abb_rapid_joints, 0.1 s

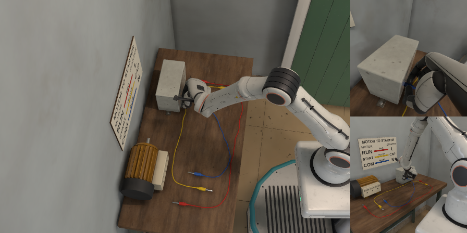R joints 25 43 104 99 -34 -9, 644 -377 49, 41 -6 -91, -16 -99 0, 0, tips 22 53 154, 27 80 157, 9 64 89, -14 61 80, -31 60 72. Torso joints 575. Base. Camera 549 620 1848, 6 -45 -89, -100 -2 -6
MoveAbsJ [25.2,42.6,103.6,98.9,-33.7,-8.5], vmax, fine, tool0;
g_MoveTo 0.0;
Set_thumb [21.9,52.5,154.5];
Set_index [26.5,79.5,157.3];
Set_middle [9.3,63.9,88.7];
Set_ring [-14.1,60.7,79.6];
Set_little [-31.0,59.5,72.0];
Set_torso [574.8];
Set_base [0.0,0.0,0.0];

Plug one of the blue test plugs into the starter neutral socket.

MoveAbsJ [25.1,42.3,103.8,99.0,-33.7,-8.7], vmax, fine, tool0;
Set_thumb [23.9,63.5,149.5];
Set_index [27.6,68.5,151.3];
Set_middle [9.3,63.9,88.6];
Set_ring [-14.3,60.9,79.5];
Set_little [-30.4,59.6,71.8];
Set_base [-0.2,0.0,0.0];
